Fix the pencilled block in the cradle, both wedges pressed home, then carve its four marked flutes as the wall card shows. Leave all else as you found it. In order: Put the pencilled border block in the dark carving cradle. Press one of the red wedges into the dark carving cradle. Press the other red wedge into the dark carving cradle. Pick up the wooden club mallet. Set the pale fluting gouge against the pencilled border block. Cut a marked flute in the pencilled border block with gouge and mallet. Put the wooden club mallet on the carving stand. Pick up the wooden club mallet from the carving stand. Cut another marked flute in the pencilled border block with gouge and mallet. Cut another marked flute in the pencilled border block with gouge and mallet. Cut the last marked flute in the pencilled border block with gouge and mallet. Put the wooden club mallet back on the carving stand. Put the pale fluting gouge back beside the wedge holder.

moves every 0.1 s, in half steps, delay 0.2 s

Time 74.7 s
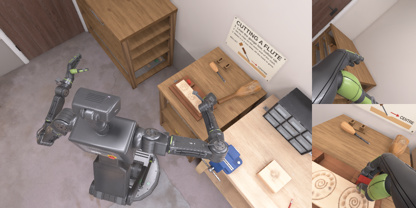C565 R569843416483595526574495567007t516537624i521559626m503558626r489546619l472554609e565771314 L376798460586495550551510414096t515512623i521394624m504394625r487393622l472396602e327826346

Rt500497500i502503500m499503500r500504500l500504500
Rt500496499i501505499m499505499r500506500l500506500
Rt499486499i500513499m500513499r500521502l500518500
R497498499t499486500i500510500m501510500r499519502l500515500
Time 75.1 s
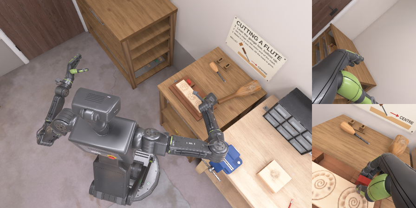C565 R570843416483595526574495567013t516533624i521562626m503561626r489549619l473556609e565771314 L376798460586495550551510414096t515512623i521394624m504394625r487393622l472396602e327826346

Rt499492501i500505500m501506500r499515502l500511500
Rt500499501m501501500r499507501
hold
hold
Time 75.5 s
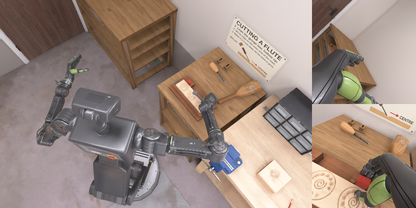C565 R570843416483595527574495567036t515521624i521572625m504572625r488569621l473573610e565771314 L376798460586495550551510414096t515512623i521394624m504394625r487393622l472396602e327826346

hold
R497492499
R497484499
R500472500
R500464500500502500500t500495500i500505500m500505500r500506500l500506500
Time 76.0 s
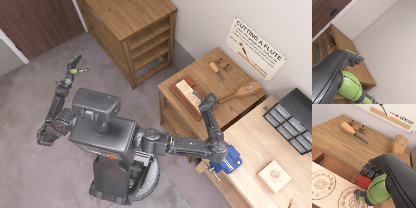C565 R569842416483595526574495567035t515522625i521572625m504572625r488571622l472573610e565771314 L376798460586495550551510414096t515512623i521394624m504394625r487393622l472396602e327826346

R501456502500510500500t500489500i500511500m500511500r500511500l500511500
R504452503500516500500
R507450508500524500500l500505499
R509454509500532500500r500502500
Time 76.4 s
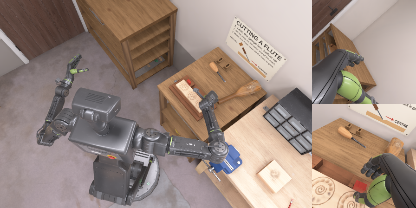C565 R570834416484595527577495563050t515515625i521579625m504579625r488580622l472582610e565770312 L376798460586495550551510414096t515512623i521394624m504394625r487393622l472396602e327826346

R509460509500532500500
R507468508500528500500
R504478507500520500500
R502482504500512500500
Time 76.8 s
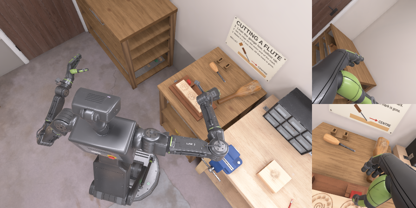C565 R573825418490595530589495546057t515511625i521582625m504583625r487583622l472585609e565770315 L376798460586495550551510414096t515512623i521394624m504394625r487393622l472396602e327826346

R502490499500506500500
hold
hold
hold
